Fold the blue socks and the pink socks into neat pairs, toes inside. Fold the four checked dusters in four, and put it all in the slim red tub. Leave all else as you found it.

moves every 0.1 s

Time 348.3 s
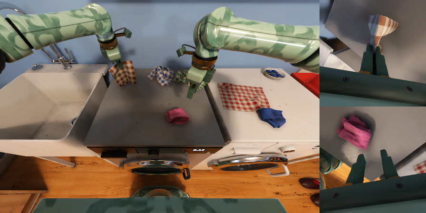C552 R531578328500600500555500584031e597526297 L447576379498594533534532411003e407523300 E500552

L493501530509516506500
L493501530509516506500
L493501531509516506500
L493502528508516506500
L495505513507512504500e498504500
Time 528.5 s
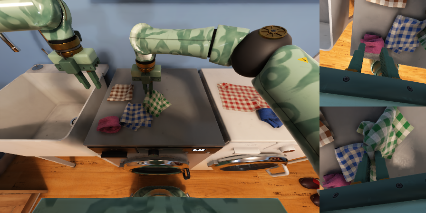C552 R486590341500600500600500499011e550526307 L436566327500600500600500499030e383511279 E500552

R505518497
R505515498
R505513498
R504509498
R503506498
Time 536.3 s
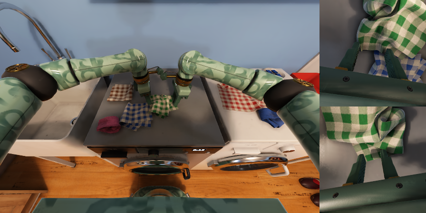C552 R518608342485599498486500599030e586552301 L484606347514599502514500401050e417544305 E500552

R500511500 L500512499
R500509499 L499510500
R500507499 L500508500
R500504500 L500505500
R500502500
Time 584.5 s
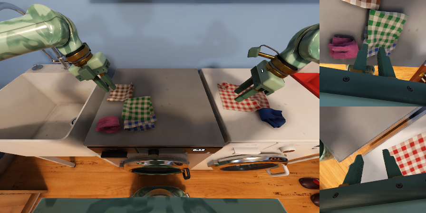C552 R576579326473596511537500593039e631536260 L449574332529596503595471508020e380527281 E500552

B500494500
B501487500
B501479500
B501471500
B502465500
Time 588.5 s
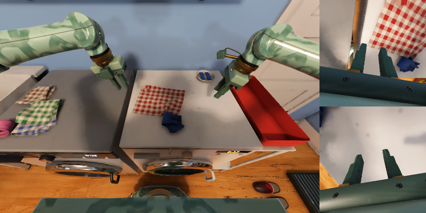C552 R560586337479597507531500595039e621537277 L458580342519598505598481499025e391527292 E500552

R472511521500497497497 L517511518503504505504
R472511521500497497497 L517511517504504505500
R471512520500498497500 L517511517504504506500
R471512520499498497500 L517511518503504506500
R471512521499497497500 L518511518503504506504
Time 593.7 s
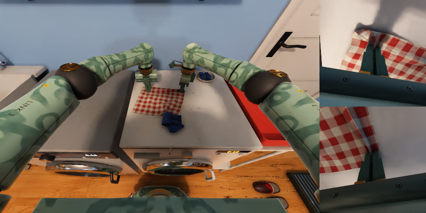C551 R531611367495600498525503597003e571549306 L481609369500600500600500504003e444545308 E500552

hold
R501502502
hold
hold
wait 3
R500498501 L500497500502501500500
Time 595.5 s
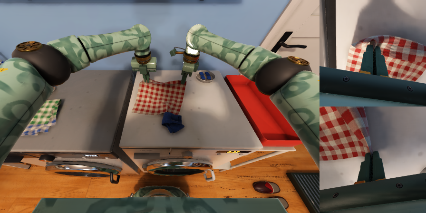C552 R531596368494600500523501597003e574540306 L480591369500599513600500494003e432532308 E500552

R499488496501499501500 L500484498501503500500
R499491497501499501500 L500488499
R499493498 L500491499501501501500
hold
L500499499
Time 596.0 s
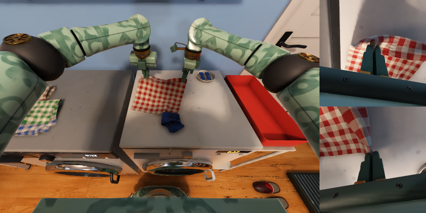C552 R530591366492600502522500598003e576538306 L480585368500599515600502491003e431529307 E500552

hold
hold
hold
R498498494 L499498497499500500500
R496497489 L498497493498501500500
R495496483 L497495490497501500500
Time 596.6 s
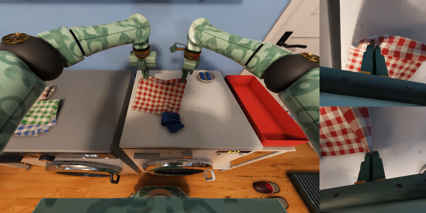C552 R530591365492600502521500598003e578538305 L480584367500599514600501490003e430529307 E500552

R494495479 L497495488497501500500
R494495477 L497495487496501500500
R494496478 L496497486497501500500
R494500480 L495501483498501500500
R493504481 L495506480499500500500
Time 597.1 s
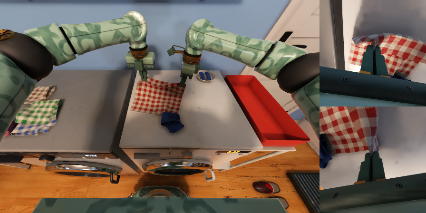C552 R526589353492600502522500598003e584536304 L478583360500600508599501488003e425527306 E500552

R494506481 L495509479
R494506482 L495510479
R494506483 L496510479
R494508483 L496511480
R495510484 L496513481
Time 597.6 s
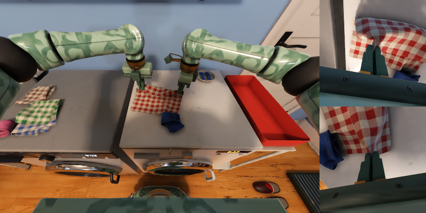C552 R523593344492600502522500598003e588538303 L476589349500600508599501489003e416528304 E500552

R496511485 L496514481
R495511485 L495514482
R495511485 L496514482
R495513486500501500500 L496516483497500500500
R496514488500502501500 L497516486495500500500
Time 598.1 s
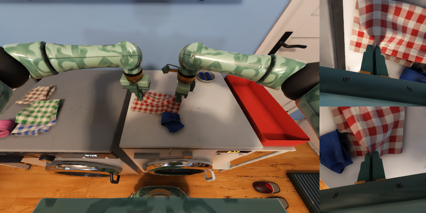C551 R520599337492600502522500598003e589541302 L474597340500600507599500489003e410532303 E500552

R497513489500502501500 L498515488495500500500
R498511491500502501500 L498513490496500500500
R498508493 L498509492497500500500
R498505495500501501500 L499506495
L500503497499500500500
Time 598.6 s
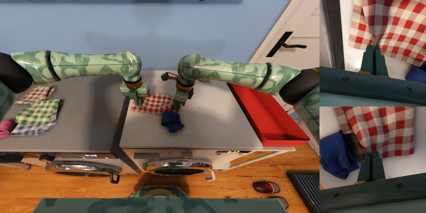C552 R519605332490599502525500597003e590544301 L473603336500600500599500489003e409535303 E500552

R500500499
hold
R500500500
R500501499 L500501499500501500500
R500509494 L499508493500505500500
R501516489 L497516488500508500500
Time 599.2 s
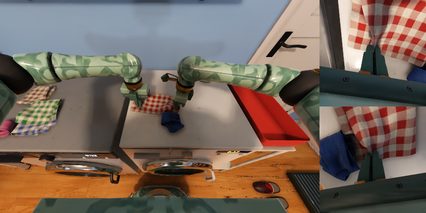C552 R519606332490599502525500597003e590545301 L472605334500600500599500486003e409536302 E500552

R501514491 L498514491500506500500
R500508496 L499508496
R500505499 L500504499
R500504500 L500504499
R500502500 L500503500
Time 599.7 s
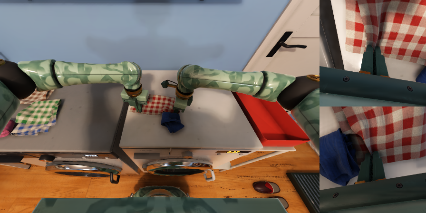C552 R519611329490599503525500597003e591548300 L472610332500600500598500481003e408539302 E500552

hold
hold
R500502499500500499504 L498502500500500500506
R500502498500500499506 L496502500500500500513
L495502500
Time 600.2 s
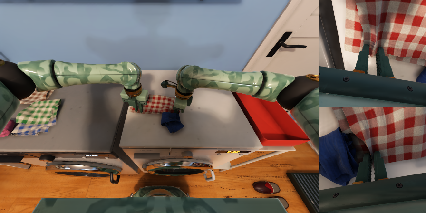C551 R519611329491600503525500597008e591548300 L471610332500600500598500481015e408540302 E500552

R500502498500500500503 L495502501500500500508
R500501497 L495502501
R499502497499500500504 L494502501500500500508
R499502497 L494502500
R499501497500500500503 L495502500500500500508
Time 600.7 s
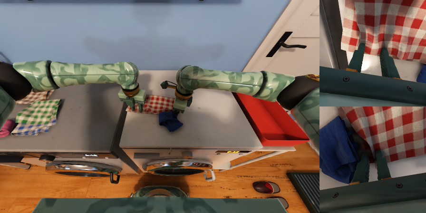C551 R519611328491600503525500597015e591548300 L469610333500600500598500480031e406540301 E500552

L495502501
R500502498499500500504 L494502501499499501508
R500502498499500500500 L493502501
R500501498 L494502501500500500500
hold
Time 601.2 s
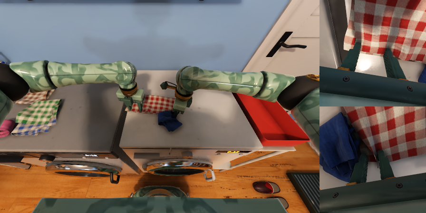C551 R518611327490599503525500597022e591548300 L467610333500600500598500481046e404539300 E500552

hold
R501502499
hold
R501500499 L499501500
R502492500 L499496500
R503483502 L499489500
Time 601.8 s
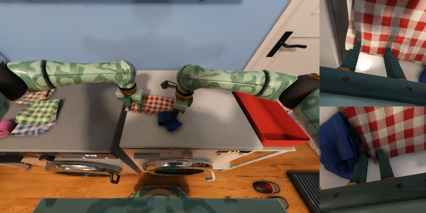C552 R519609327490600503525500597022e591547300 L466609333500600500598500480046e404539300 E500552

R505473503 L499481500500501500500
R506468503 L498478500500503500500
R508476502 L496483501500509499500
R508487502500500501500 L493489504501515498500
R509494502 L491493505501518498500
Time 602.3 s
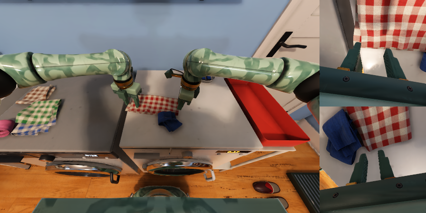C552 R523598329489599503525500597022e595540299 L464600335502600501594499465046e401535299 E500552

R509495502500500500503 L491493505502518498500
R510494502500500500500 L491493504502519498500
R509493501 L491493504501519499497
R509494501501500501500 L491493505501518499500
R510494502 L491493505501518498500
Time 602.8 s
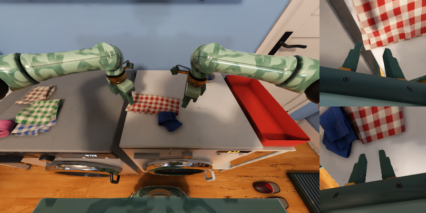C552 R528595330489599503525500597025e599539297 L459597337505600502576497436043e397537296 E500552

R509494502 L491493504502518498500
R509493502 L491492504502519498500
R509494502500500501500 L491493505502519498500
R509494501500500501503 L491493505501518499500
R509494501 L492493504501518499500
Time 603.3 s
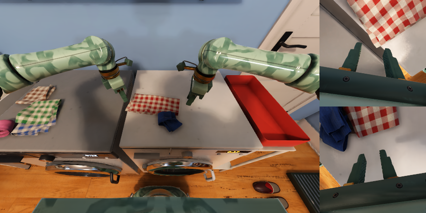C552 R532592331487599503525500597028e603538295 L454593340509600501550497413043e393538294 E500552

R510494502 L491493504502519498500
R510494502 L491493504502519498500
R509494501500500501500 L491493505501518498497
R509494501 L491493505501518498500
R509494502 L491493505502519498500
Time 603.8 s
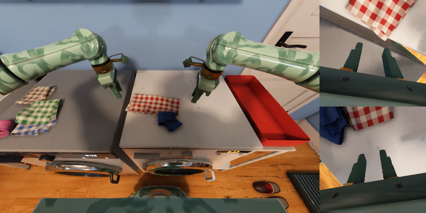C552 R537589332487599503525500597028e606536292 L450590342512599500517498402040e391540292 E500552

R509493502 L491493504502518499500
R509494502500500501500 L491492504502518499500
R508495501 L492493504501516499500
R507496501 L494495503501514499500
R505496501 L496497502501510499500
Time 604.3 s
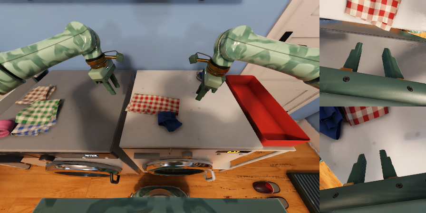C552 R542586333486599503525500597028e609535290 L446586345514599498488500401040e390540292 E500552

R504497500 L497497501500506499500
L498498500500503499500
hold
hold
hold
L501500500499496501500
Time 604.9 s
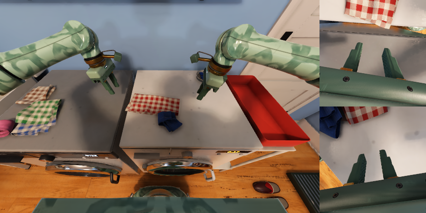C552 R542586334486599503525500597028e609535290 L445586345515599497483500401040e390541291 E500552

L502501500498492500500
L504502500498487500500
L504503500497484500500
L504503500496483500500
L504503500496483499503
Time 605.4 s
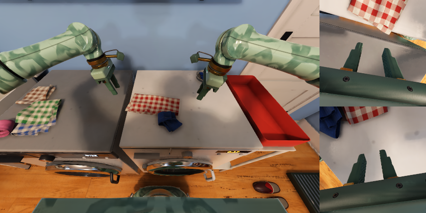C552 R542586334486599503525500597028e609535290 L447588345516599496507495400040e391540292 E500552

L505503500497482500500
L505503500497482500500
L505503500496483500500
L504503500496483499500
L504503500496483499500
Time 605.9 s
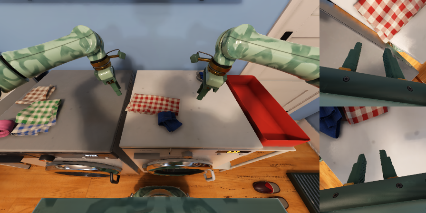C552 R542586334486599503525500597028e609535290 L449589346518598495538489408043e392539293 E500552

L504503500497483500500
L504503500497483500500
L504504500496483500500
L504503500496483499500
L504503500496483500503
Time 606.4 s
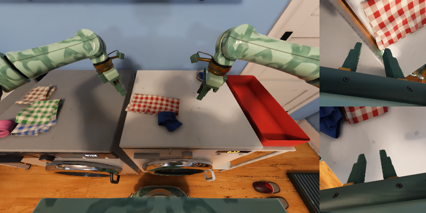C552 R542586334486599503525500597028e609535290 L451592346520598495565483426043e393539294 E500552

L504503500497483500500
L505503500497482500500
L505503500496482499500
L504503500496483499500
L504503500496483500500
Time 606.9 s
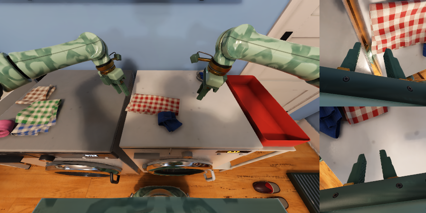C552 R542586334486599503525500597028e609535290 L453594346523597495585478452046e394538294 E500552

L504503500497483500500
L505503500497483500500
L505504500497483500500
L506506500497485499500e502497501
L506510500497487499500
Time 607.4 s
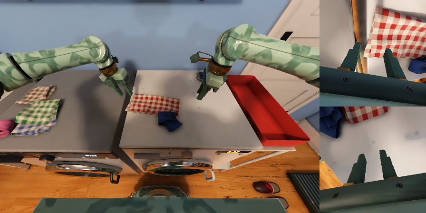C552 R542586334486599503525500597028e609535289 L456596347524597497595476479046e394537295 E500552

L508516499498492500500
L510521499
L509518499
L506511499
L502505499
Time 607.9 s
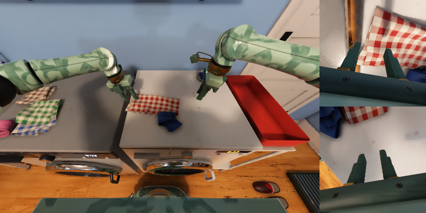C552 R542586334486599503525500597028e609535290 L460605346524597497596475489046e397541297 E500552

hold
L500500500
hold
L500501500500500500507
L501507500501499503500
L501513500501498505500
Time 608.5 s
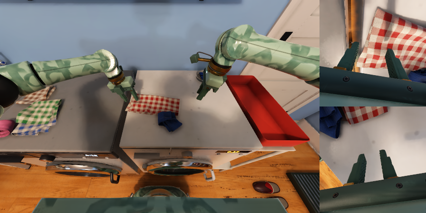C552 R542586334486599503525500597028e609535290 L461607347523597497597477489053e398542297 E500552

L501512499
L500508499
L499506499
L500505499
hold
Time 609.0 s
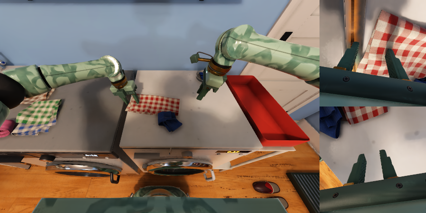C552 R542586334486599503525500597028e609535290 L461612347520598498597480491053e400544298 E500552

L500501500
hold
hold
L498500500500500501494
L497500500500500501489
L496500500
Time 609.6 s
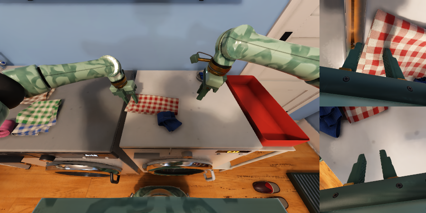C551 R542586334486599503525500597028e609535290 L460611347520598498597480490042e399544298 E500552

L496501500500500500494
L496501500
L495501499500500501493
L495500499
L496501500500500501495
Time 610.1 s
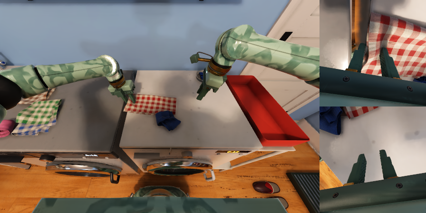C551 R542586334486599503525500597028e609535290 L458611347520598498597480490030e398544297 E500552

L496501500
L496501500
hold
L498501499
hold
hold
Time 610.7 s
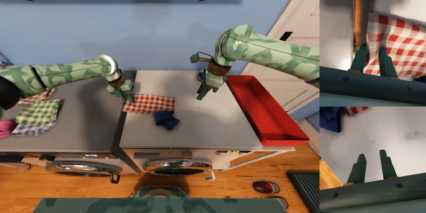C551 R542586334486599503525500597028e609535290 L457611347520598498597480490025e397543296 E500552

hold
L500501499500500504496
L501500499500501507490
L502500499500502508496
L502500499501501508495
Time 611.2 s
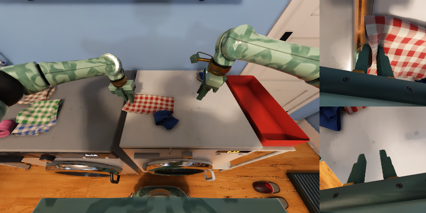C552 R542586334486599503525500597028e609535290 L457610347511599498599489489016e400542298 E500552

L503501499501501506500
L504501498500501503492
L504501498500500502500
L504501499500500502492
L503501499
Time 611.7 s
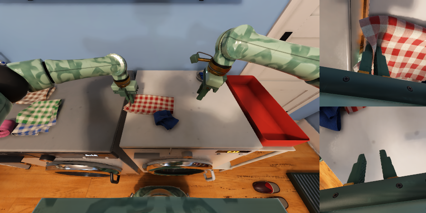C551 R542586334486599503525500597028e609535290 L459610347506600499599494488006e403540300 E500552

L503501499500500501500
hold
hold
hold
R505498496 L501499499
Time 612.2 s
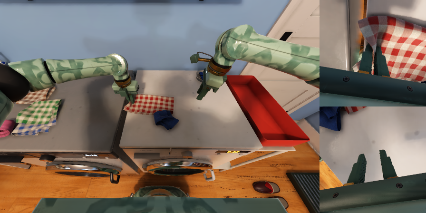C552 R543586334486599503525500597028e609535290 L460610347505600500599495489006e404540300 E500552

R511496492 L501497499500500499500
R517493487 L502493499500501497495
R520491483501500500500 L502490499499501497500
R522491482 L502490499499501497500
R523491482 L502490499500500497500
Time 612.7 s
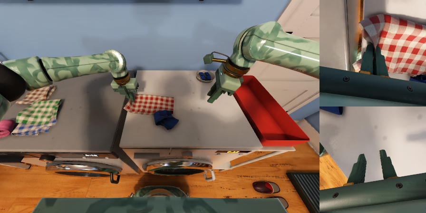C552 R552582326485599504526499597028e617534282 L461607347510600499599490487003e403539300 E500552

R523491482 L502490499500500496500
R522491482499500500505 L502490499500501496500
R521492482500502501500 L503490499499501497500
R521493481501505502509 L504490499
R521493480501508503500 L506489499500500499500
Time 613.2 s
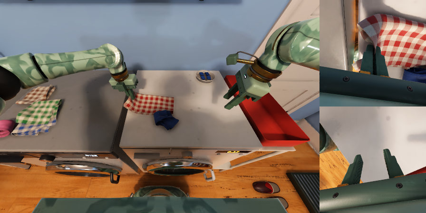C552 R564578316483598506530499595042e627533268 L462601346514599498598485487003e402538299 E500552

R520493480501511504508 L507488499
R518493481502513504500 L508488498
R518494480502513505508 L508488498
R519494480502513505500 L508488498
R518494481502513505500 L508488498
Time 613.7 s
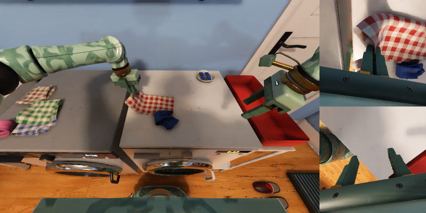C552 R574575306477596515552499585058e635534248 L466595346515599498598485487003e403534300 E500552

R512495486501509503500 L511487498500500503500
R507497492500505502500 L515485498501500507500
L517486498501500509500
R501500499500501500503 L516488497501501508500
R500500499500500500500 L512490498501500506500
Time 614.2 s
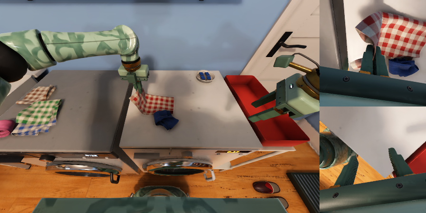C552 R577574303476595517558500581061e636535240 L474588345503600499599497486003e413527303 E500552

L508493498501500504500
L504496499
hold
hold
hold
L499500499
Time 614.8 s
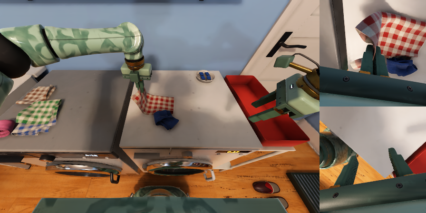C552 R577574303476595517558500582061e637535239 L476587344500600500599500486003e416525304 E500552

L498500500 B500498500
L496500500 B500496500
R500500500 L495499500500500501500 B500494500
L493499500 B499493500
L491499500 B499492500
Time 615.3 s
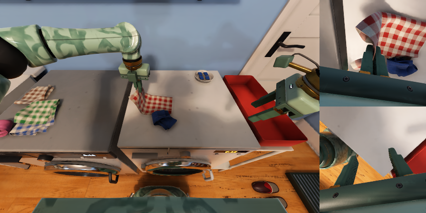C552 R577574303476595517558500582061e636535240 L473587345500600500599500487003e414525304 E500552

L490499500 B499491500
L489499501 B499489500
L488500501 B499488500
L488500500 B499487500
L487500500 B499486500
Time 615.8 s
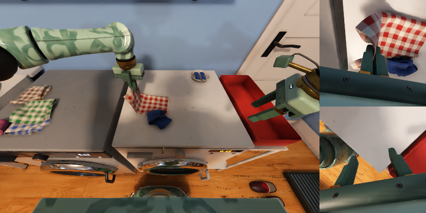C552 R577574303476595517558500582061e636535240 L467587345500600500599500486003e409525302 E500552

L485499501 B499485500
L484499501 B499485500
L484499501 B499484500
L483500501 B499484500
L483500501 B499483500
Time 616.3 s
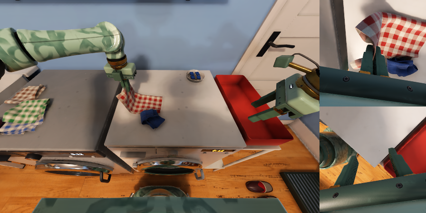C552 R577574303476595517558500582061e636535240 L458587346500600500599500486003e403526300 E500552

L483500501 B499483500
L483499501 B498483501
L484499501 B498483500
L483499500 B499483500
L484500501 B499484500
